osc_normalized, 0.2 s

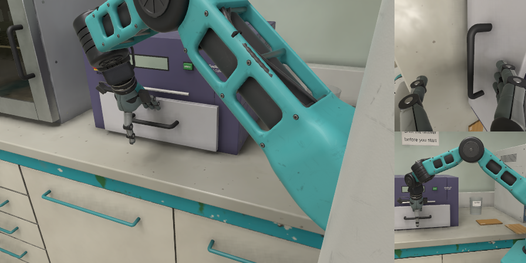R 621 130 98, 30 -30 -90, 65 -63 43, 105, tips 0 -60 122, 19 60 123, 0 60 123, -19 60 123. Camera -105 272 431, 83 -34 -45, -38 -92 -1

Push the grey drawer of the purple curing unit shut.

[-0.124, 0.124, 0.086, 0.000, 0.000, 0.000, -1.00, 0.000, 0.000, 0.000, 0.000, 0.016, -0.004, 0.000, 0.015, -0.005, 0.000, 0.013, -0.004]
